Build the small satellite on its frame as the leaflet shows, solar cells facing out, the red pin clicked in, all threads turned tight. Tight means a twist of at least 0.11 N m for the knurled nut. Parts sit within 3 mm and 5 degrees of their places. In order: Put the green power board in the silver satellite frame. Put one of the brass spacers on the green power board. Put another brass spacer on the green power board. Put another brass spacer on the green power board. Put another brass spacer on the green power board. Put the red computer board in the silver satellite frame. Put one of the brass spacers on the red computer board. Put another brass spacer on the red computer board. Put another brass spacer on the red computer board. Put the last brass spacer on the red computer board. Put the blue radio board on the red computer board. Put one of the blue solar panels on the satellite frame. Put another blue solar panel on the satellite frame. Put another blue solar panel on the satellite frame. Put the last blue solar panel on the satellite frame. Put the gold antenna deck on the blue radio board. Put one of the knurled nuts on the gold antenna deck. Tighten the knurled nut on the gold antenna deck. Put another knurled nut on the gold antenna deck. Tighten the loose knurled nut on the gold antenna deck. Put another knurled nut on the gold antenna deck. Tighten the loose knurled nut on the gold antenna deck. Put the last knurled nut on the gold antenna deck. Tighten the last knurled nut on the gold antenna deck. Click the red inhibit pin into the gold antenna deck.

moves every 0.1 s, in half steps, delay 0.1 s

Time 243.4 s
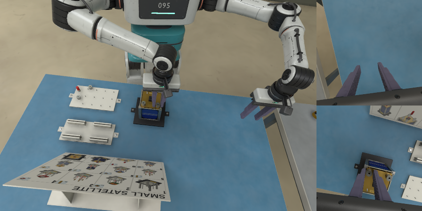C559 R512660345500600500402500478023e442579370 L612661334500600500400500509052e628590407

R500500500500390500500
R501500502500390500500
R500500500500390500500
R500500500500392500500
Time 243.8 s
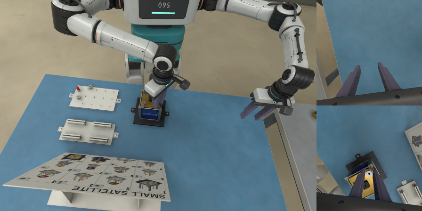C559 R512659345500600500450500413023e441582369 L612661334500600500400500509052e628590407

R499500498500392500500
R500500500500390500500e499508498
R500500500502390499500
R500500500500390500500
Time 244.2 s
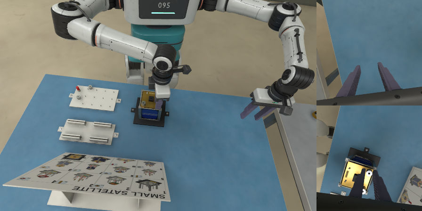C559 R512659345500600500529500404023e440585369 L612661334500600500400500509052e628590407

R500500500500390500500
R501500502500390500500
R500502500500392500500
R500500500500392500500e502506499
